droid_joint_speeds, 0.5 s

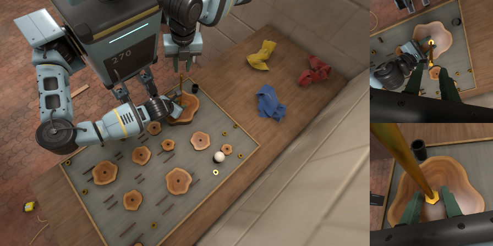R joints 102 29 -101 110 -78 38 -31, 387 49 70, -12 69 -71, 98 18 1, 36. L joints 132 21 -82 100 -64 102 -130, 389 51 321, 1 0 -100, 55 84 1, 30. Torso joints 474. Base. Camera 706 -228 794, -29 29 -91, 64 76 4

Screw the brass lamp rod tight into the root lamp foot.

[0.00, 0.00, 0.00, 0.00, 0.00, 0.00, 0.00, 1.00, 0.01, 0.00, -0.01, 0.00, 0.01, -0.01, 0.00, 0.73, 0.000, 0.000, 0.000, 0.000]
